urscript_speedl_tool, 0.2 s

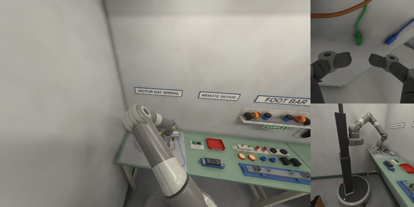R 27 849 455, -32 91 -24, 37 -12 -92, 28, tips 0 -30 157, 30 125 157, 0 21 160, -30 125 157. Base. Camera 1740, 0 60 80, 100 0 0

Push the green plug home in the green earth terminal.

speedl(in_tool([0.020, -0.014, 0.027, 0.05, -0.51, -0.32]), a=5)
rq_move(216)
set_thumb([0.000, 0.011, -0.001])
set_index([0.000, 0.000, 0.000])
set_middle([0.000, -0.006, -0.003])
set_ring([0.000, 0.000, 0.000])
set_base([0.000, 0.000, 0.00])
